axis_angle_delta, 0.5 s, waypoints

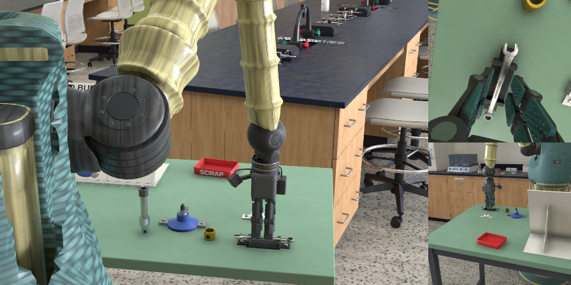R 498 -480 904, 0 1 -100, 98 -19 0, 30. Camera -848 -328 1575, 95 -3 -32, -3 -100 0

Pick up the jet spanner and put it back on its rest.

position: 0.0 0.0 -1.4; rotation: -0.37 -0.79 -0.48 0.1
